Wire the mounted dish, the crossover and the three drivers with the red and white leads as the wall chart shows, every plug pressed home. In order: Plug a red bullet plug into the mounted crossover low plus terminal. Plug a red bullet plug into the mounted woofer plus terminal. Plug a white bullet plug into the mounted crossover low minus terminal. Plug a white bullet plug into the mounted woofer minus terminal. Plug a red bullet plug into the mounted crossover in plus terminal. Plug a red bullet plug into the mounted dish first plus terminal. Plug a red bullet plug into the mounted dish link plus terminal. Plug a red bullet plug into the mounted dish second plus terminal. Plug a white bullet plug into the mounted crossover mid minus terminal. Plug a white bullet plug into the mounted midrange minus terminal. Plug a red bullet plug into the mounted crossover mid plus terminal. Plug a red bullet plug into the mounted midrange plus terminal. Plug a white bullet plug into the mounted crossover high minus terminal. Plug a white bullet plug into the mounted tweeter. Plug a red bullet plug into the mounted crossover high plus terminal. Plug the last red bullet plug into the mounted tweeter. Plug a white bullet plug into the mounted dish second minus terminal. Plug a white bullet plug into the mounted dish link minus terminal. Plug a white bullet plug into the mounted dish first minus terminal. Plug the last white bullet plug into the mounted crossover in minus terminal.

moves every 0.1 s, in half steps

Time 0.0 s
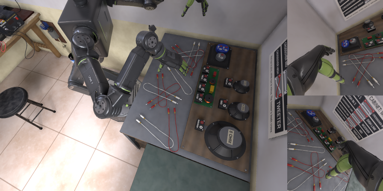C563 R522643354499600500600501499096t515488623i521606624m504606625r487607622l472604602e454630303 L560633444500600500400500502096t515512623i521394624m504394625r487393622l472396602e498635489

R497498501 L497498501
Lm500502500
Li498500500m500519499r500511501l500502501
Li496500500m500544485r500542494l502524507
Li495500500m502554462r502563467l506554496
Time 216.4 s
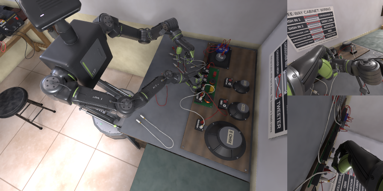C563 R568689358574541447559496580000t518539604i519556606m506543571r490540563l479539557e465655312 L543658376500580441422537551004t517467607i518439608m507457574r490460566l479460559e485679459

R455440484533512513500t500492504i498507504m500501503
R474464485520508508500m500500502r500500502l500500502
Rm500500502
Rr500500502
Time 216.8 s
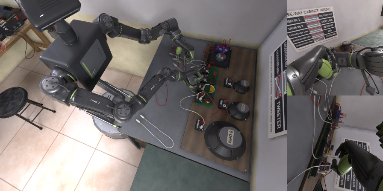C563 R564684356569552450564489576004t518533607i518561608m506544574r490540565l479539559e465652305 L543658375500581441422537551004t517467607i518439608m507457574r490460566l479460559e485679458

hold
hold
R491478494506502502500
R482458486514504503500t500496500i500504500 L496496499
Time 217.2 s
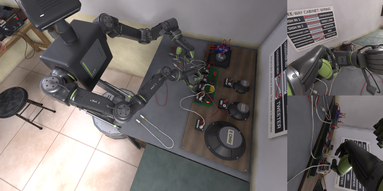C563 R563681355568554450565487575005t518533607i518561608m506544574r490540566l479539560e465652304 L543658375500581441422537551004t517467607i518439608m507457574r490460566l479460559e485679458

R460446460532510511500
R437444431548518519500 L495498496499500502500
R427448404555522524500e452488399 L489502489497498512500
R426456388556522527500 L483508482497494524500
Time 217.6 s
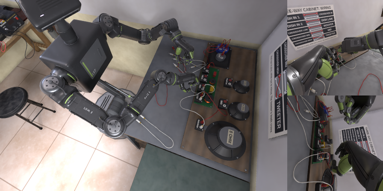C563 R550671340554577465576474560010t518529607i518565608m506544574r490540566l479539560e458649288 L542659374495580440419533549004t517467607i518439608m507457574r490460566l479460559e485680458

R434466376558522528500 L476514473494490541500
R440476370558524528500 L470520466493486553500
R449486365556524527500 L465522464494484558500
R458492364555524529500e427494436 L463524463496482559500
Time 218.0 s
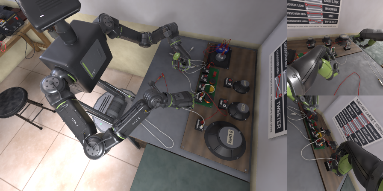C563 R537668314533594493590471534011t518529607i518565608m506544574r490540566l479539560e442649268 L534663367472570434408501539004t517467607i518439608m507457574r490460566l479460559e487681452

R467498364554526531500e436492450 L461524463500480558500
R472498366553526530500e450488463 L462524461502478559500
R473498368552526532500 L462524461503476557500
R473496375550526531500 L461526463506474554500
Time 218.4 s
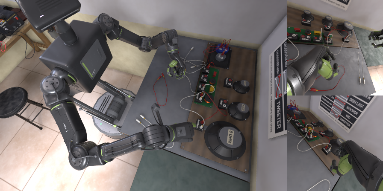C563 R531668286512595527599486506011t518529607i518565608m506544574r490540566l479539560e430647260 L526669358457555429411460523004t517467607i518439608m507457574r490460566l479460559e487684444

R475492406538520524500 L459524462509472553500
R478492442524514516500 L459522464512472550500
R487492473510508508500 L468518472510478539500
R494494493 L479512483507486525500
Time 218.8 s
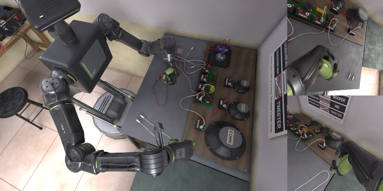C563 R527667275506591541600496495011t518529607i518565608m506544574r490540566l479539560e428646258 L518673351453546425426433505004t517467607i518439608m507457574r490460566l479460559e487685435

R499496502499500502500 L488506493504492512500
hold
hold
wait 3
R500498504 L500498504
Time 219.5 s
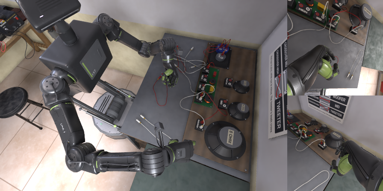C563 R527666275505591541600496495011t518529607i518565608m506544574r490540566l479539560e428646258 L518674350454545424428430502004t517467607i518439608m507457574r490460566l479460559e487686433

R500498506
L500498504
hold
R499498502
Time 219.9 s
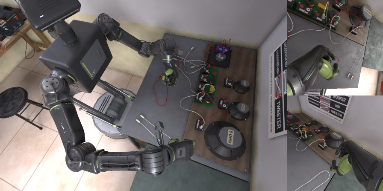C563 R527667276505591541600496495011t518529607i518565608m506544574r490540566l479539560e428646258 L518674350454546424428430502004t517467607i518439608m507457574r490460566l479460559e487686434

hold
B500500502
B498502510
B495504523
B492506535
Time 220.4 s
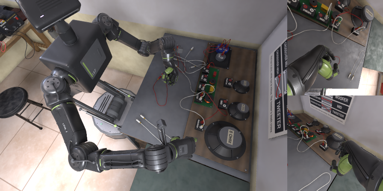C563 R530667280504591541600496498011t518529607i518565608m506544574r490540566l479539560e432646260 L518674355456546423428430500004t517467607i518439608m507457574r490460566l479460559e485686437

L498496506 B490508547
B488510557
B486511565
B485511571
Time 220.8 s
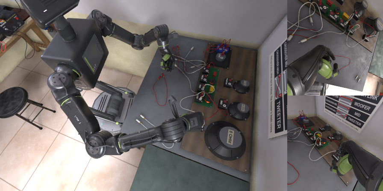C563 R542667308497591541599496514011t518529607i518565608m506544574r490540566l479539560e448646272 L518674380469546417429430488004t517467607i518439608m507457574r490460566l479460559e471686455

B484512575
B483512577
B483513578
B483512577
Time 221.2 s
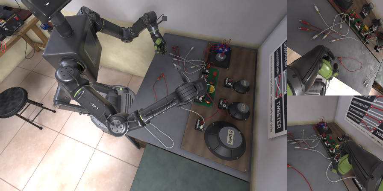C563 R549667349488591539593496537011t518529607i518565608m506544574r490540566l479539560e466646292 L510673413489546412434430473004t517467607i518439608m507457574r490460566l479460559e447686476

B484512572
B486511566
B488509556
B490507546
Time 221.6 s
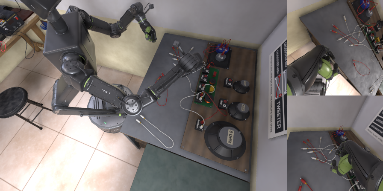C563 R548666385481591536584496554011t518529607i518565608m506544574r490540566l479539560e478646313 L497673440506545411440430460004t517467607i518439608m507457574r490460566l479460559e424686490

B493506536
B496504524
B498502511
hold
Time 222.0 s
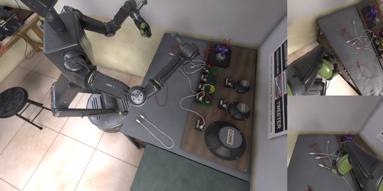C563 R546667399478591534580496561011t518529607i518565608m506544574r490540566l479539560e482646322 L491674450513545412444430456004t517467607i518439608m507457574r490460566l479460559e414686494

hold
R497522501 B500500500
R493552506
R492586510
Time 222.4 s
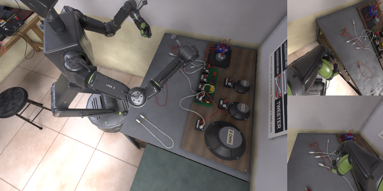C563 R546672399478591535580496560011t518529607i518565608m506544574r490540566l479539560e481648321 L491673449513546412444430456004t517467607i518439608m507457574r490460566l479460559e414686493

R494602510501502498500
R495588507
R495554502
R497524501
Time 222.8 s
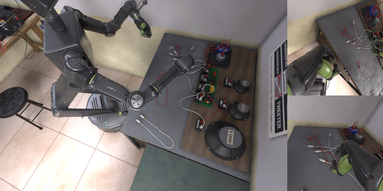C563 R545690400479591535580496560011t518529607i518565608m506544574r490540566l479539560e478657321 L491674450513546412444430456004t517467607i518439608m507457574r490460566l479460559e414686493

R497510501
hold
hold
hold
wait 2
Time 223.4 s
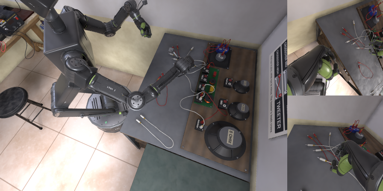C563 R545692400479591535580496560011t518529607i518565608m506544574r490540566l479539560e478657321 L491673450513546412444430456004t517467607i518439608m507457574r490460566l479460559e414686493

R488516519500484500500
R478536534499468502500
R472546543497462501500
R473542539498464499500
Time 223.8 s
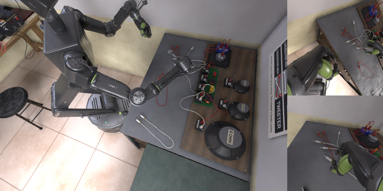C563 R541699407471591529565497576011t518529607i518565608m506544574r490540566l479539560e480660328 L491674450513546412444430456004t517467607i518439608m507457574r490460566l479460559e414686493

R480540529500476500500
R490534513500492500500
R495528502
R497522501t500505500i500495500
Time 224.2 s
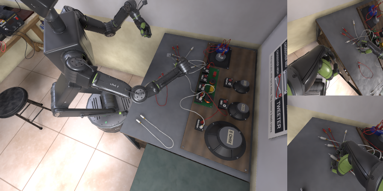C563 R539706409469591527560497580010t518529606i518565608m506544574r490540566l479539560e480663333 L491673450513546412444430456004t517467607i518439608m507457574r490460566l479460559e414686494

R499514502
R497514501i500495500
Ri501495500
Ri501495500
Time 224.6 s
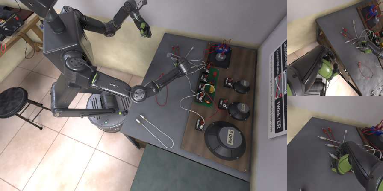C563 R539707410469591527560496580003t519534605i519559608m506544574r490540566l479539560e479663334 L491673450513545412444430456004t517467607i518439608m507457574r490460566l479460559e414686493

Rt498502501i500495500
Rt498499500i500498499
Rt499504499i501495498m500500498r500500498l500500498
Rt499507497i501492496m500500497r500500497l501500497
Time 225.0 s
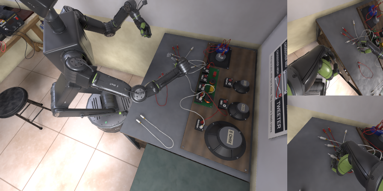C563 R539707410469591527560496580001t519534605i519556607m506544573r490540565l478539559e480663334 L491673450513545412444430456004t517467607i518439608m507457574r490460566l479460559e414686493

Rt499508498i501492496m500500497
Rm500500497r500500497l501501497
Rt500507498m500500497r500500497
R500498494501502503500m500500497l500500498
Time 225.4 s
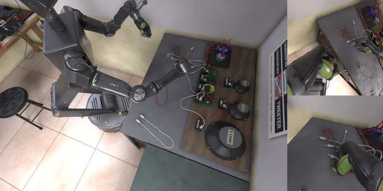C563 R539707410469591527560496580000t519535605i519556607m506544569r490540561l479540555e480663334 L491673450513545412444430456004t517467607i518439608m507457574r490460566l479460559e414686493

R506474485509508506500i502492496m500500497r500500497l500500498e500490483
R518436473512514507500
R528396464510516502500t500505498i501494497m500500497r500501497l500501498
R534376458503516497500t500503499i500496498m500500497l500501498
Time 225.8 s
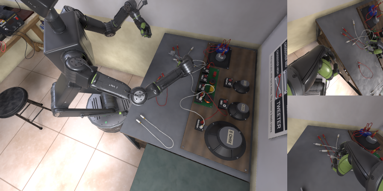C563 R544692404470588536568493573000t518535605i519555608m506544566r491541558l479540553e480659329 L491673450513546412444430456004t517467607i518439608m507457574r490460566l479460559e414686493

R540372454496512494500
R544376451487508488500m500501499r499501499l500501499
R548384446481506482500i500496498
R551392437477506478500r499501500
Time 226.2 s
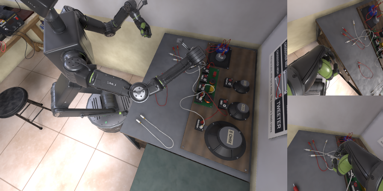C563 R555667393482594529571493570000t517535606i519556608m506545564r490542557l478541551e484645327 L491674450513545412444430456004t517467607i518439608m507457574r490460566l479460559e414686494

R554402429472504474500e516420509
R560414421465500469500e512420513
R564434411461498463500e506436513
R566456406456496459500t501505498i501495497r500501499e500454504
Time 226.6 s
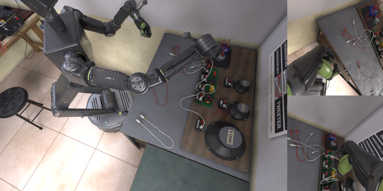C563 R570651374505600504570494572000t517535606i519556608m506545564r490542557l478541551e486630329 L491673450513545412444430456004t517467607i518439608m507457574r490460566l479460559e414686494

R568484400453496455500t501506498i501494497m500500499
R567510398452494455500t501507497i502493496
R564536396453494455500i502492496
R558558398455492456500t501508496i501492495
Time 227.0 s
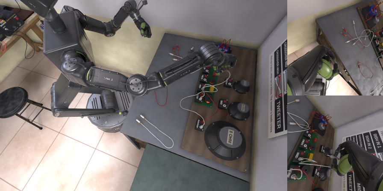C563 R586654351537589472565497576000t517535606i520555608m506545563r490543557l478541551e485628325 L491673450513546412444430456004t517467607i518439608m507457574r490460566l479460559e414686493

R553574405457492457500
R549586412459492458500
R544594418463494457500
R533584434471494465500
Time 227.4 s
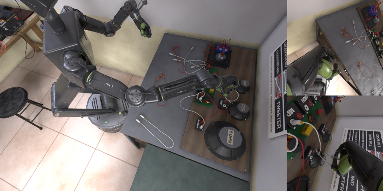C563 R597672331561563453560501580000t517535606i519555608m506545563r490543557l478541551e481640318 L491673449513546412444430456004t517467607i518439608m507457574r490460566l479460559e414686493

R519558458480496475500
R508530480490498483500
R502512494495498491500t501506497i501493496
R499504497497500497500t501504499i501496498r500501499
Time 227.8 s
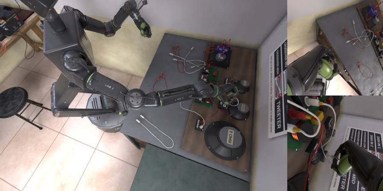C563 R600678326568553450559501581000t517535606i519555608m506545563r490543557l478541551e480646317 L491673450513546412444430456004t517467607i518439608m507457574r490460566l479460559e414686494

Rt501503499r500500499
R497498501m500500501r500499500
hold
Rr500500501
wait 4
R497494503
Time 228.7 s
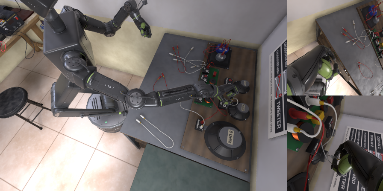C563 R600678326568553450559501581000t517535606i519555608m506545564r490542557l478541551e480646318 L491673450513546412444430456004t517467607i518439608m507457574r490460566l479460559e414686493

hold
hold
hold
R495510502492500488500
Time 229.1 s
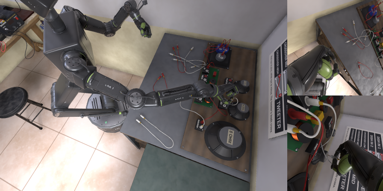C563 R600678326569552449559500581000t517535606i519555608m506545564r490542557l478541551e480646318 L491673450513546412444430456004t517467607i518439608m507457574r490460566l479460559e414686493

R494524504484500476500
R493536506487500480500t500504498
R495536507496500490500
R496530505
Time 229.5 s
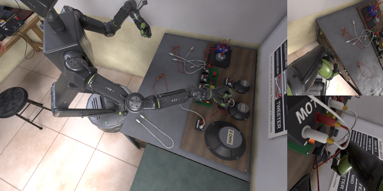C563 R599685327574540446559499581000t517535606i519555608m506545564r490542557l478541551e477653317 L491673449513546412444430456004t517467607i518439608m507457574r490460566l479460559e414686493

R497522501l500500501
R497514501
R497510503
R497508501
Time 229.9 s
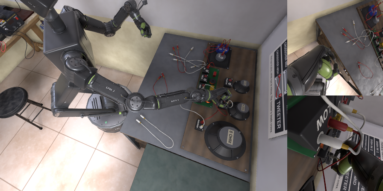C563 R599689327574540446559499581000t517535606i519555608m506545564r490543557l478541552e477655318 L491673450513546412444430456004t517467607i518439608m507457574r490460566l479460559e414686493

R497508501
R497504501
hold
hold
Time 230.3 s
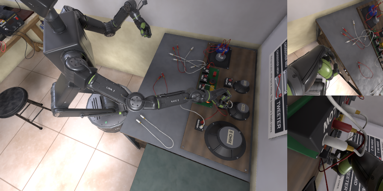C563 R599690327574540446559499581000t517535606i519555608m506545564r490543557l478541552e477656319 L491673450513546412444430456004t517467607i518439608m507457574r490460566l479460559e414686493

R497502501
R497506501t502506498i501494497
R495510502t502509496i501491495
R493512501t503511495i502489494r500500499l501500499
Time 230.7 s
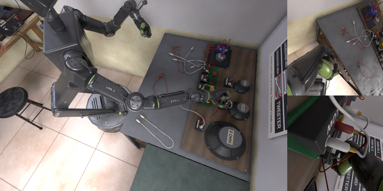C563 R599691327574540446559499581000t516535606i519555608m506545564r490543557l478541552e477657319 L491673450513545412444430456004t517467607i518439608m507457574r490460566l479460559e414685493

R495516502t503513494i503488493m500500499
R498520499t503514492i503486491
R499524497t504516492i503484490r500501499
R499526497t505517490i504483488
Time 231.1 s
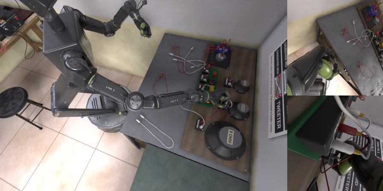C563 R599692327574540446559498581000t514536605i519555608m506545563r490543556l479541551e477657320 L491673450513545412444430456004t517467607i518439608m507457574r490460566l479460559e414685493

R497524497
R494522500t506518490
R495524502i504483488
R496528505
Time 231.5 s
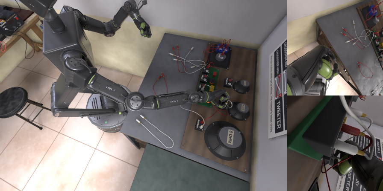C563 R599693327575539446559498581000t512536605i519555609m506545563r490543556l479541551e477658321 L491673450513545412443430456004t517467607i518439608m507457574r490460566l479460559e414685493

R497528503
R499528502
hold
hold
hold
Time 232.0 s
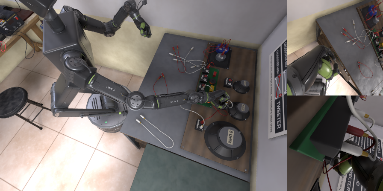C563 R599694327574540446559498581000t512536605i519555609m506545563r490543556l479541551e478658321 L491673450513545412443430456004t517467607i518439608m507457574r490460566l479460559e414685493

R499508502t507516492i503484489m500500501
R499498502t507509496i502493494m500498503r500500503l500499501
R499496504t505500500i500502498m500499509r500496506l501498506
R497490503t504497501i499506499m500501508r500496507l501498507
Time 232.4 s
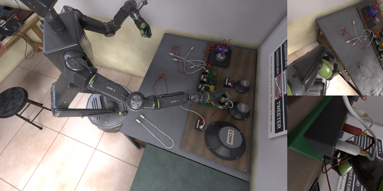C563 R599694327574540446559499581000t515535606i519556607m506543569r490541561l479540555e478657321 L491674449513546412444430456004t517467607i518439608m507457574r490460566l479460559e414685493

R497466503t504497501i499507500m500500506r500498506l500499506
R498440499t502500501i500497501m500500504r500500504
R498450499t501500500i500496500e503470482
Ri500495500e503484493
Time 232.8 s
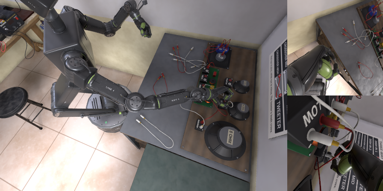C563 R599686327574540446559499581002t518534607i519556608m506544574r490540566l478539559e478653317 L491674450513546412444430456004t517467607i518439608m507457574r490460566l479460559e414686494

Ri500495500
R498500499t499500500
R497502501t499502499i500499499
R497506501t500506498i501496497m500500498r500501499l500500499
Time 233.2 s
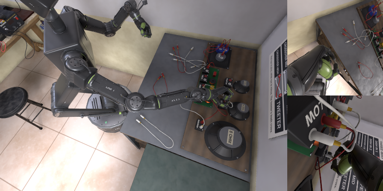C563 R600687327574540446559499581000t517535606i519553607m506544574r490540566l478539559e478653317 L491673450513546412444430456004t517467607i518439608m507457574r490460566l479460559e414686494

R497510501t500505500i501495499m499500500r500501500l500500501
R497516501t500504501i500497500r500500501
R495522502t501501499i500499499m500500501r500500501l501500500
R496528500499500502500t501505496i501496496m500500497r500500497l501500497
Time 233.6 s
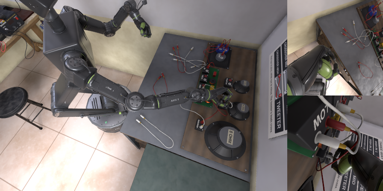C563 R599688327575539446559498581000t517537606i519553607m506543574r490540566l479539559e478654318 L491673450513545412443430456004t517467607i518439608m507457574r490460566l479460559e414686494

R496528499t502508495i502492495
R496526494m500500497
R498526495m500500497r500500497l501500498
R500524494t500509496m500500497l501501498
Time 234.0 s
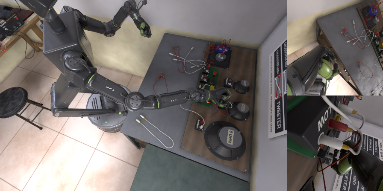C563 R599688327575539447559498581000t519537606i522552607m506544569r490540562l479539556e478655318 L491673450513545412443430456004t517467607i518439608m507457574r490460566l479460559e414686493

R501524498m500500497r500500497l500500498
R502524501m500500497r500500497l500500498
R500524500
R496524499m500500497r500501497l500501498
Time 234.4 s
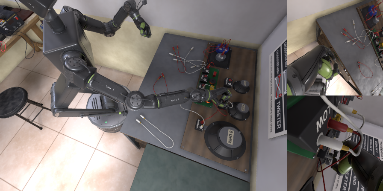C563 R600688328575539447559498581000t518536606i522552607m506544566r491540559l479540553e478655319 L491673450513545412443430456004t517467607i518439608m507457574r490460566l479460559e414686493

hold
R496524494
Rt501510495i499492496m500501498r499501499l500501499
hold
